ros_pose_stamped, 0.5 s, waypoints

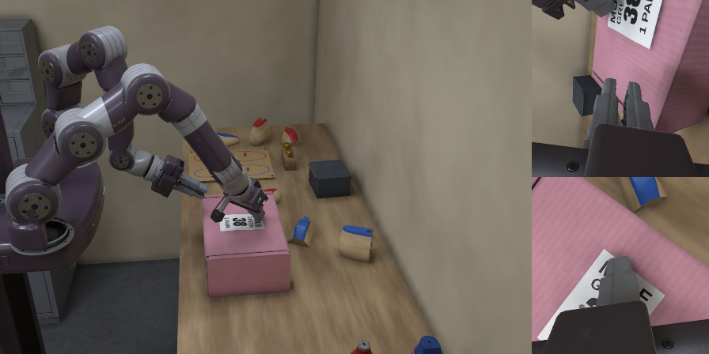R 548 11 136, 38 41 -83, 73 -68 0, 0. L 401 72 180, 86 -2 -51, -51 1 -86, 10. Base. Camera 421 -1293 949, 10 88 -47, 99 -11 0
right_pose: {position: {x: 0.5485, y: 0.0107, z: 0.1360}, orientation: {x: -0.876, y: -0.383, z: -0.269, w: 0.115}}
right_gripper: {position: 0.0000}
left_pose: {position: {x: 0.4014, y: 0.0715, z: 0.1800}, orientation: {x: -0.608, y: 0.621, z: -0.354, w: 0.346}}
left_gripper: {position: 0.0103}
base: {forward: 0.0000, left: 0.0000, turn_left: 0.000}

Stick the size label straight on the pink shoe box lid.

right_pose: {position: {x: 0.5482, y: 0.0116, z: 0.1294}, orientation: {x: -0.877, y: -0.383, z: -0.265, w: 0.116}}
left_pose: {position: {x: 0.4018, y: 0.1419, z: 0.1846}, orientation: {x: -0.599, y: 0.635, z: -0.356, w: 0.333}}
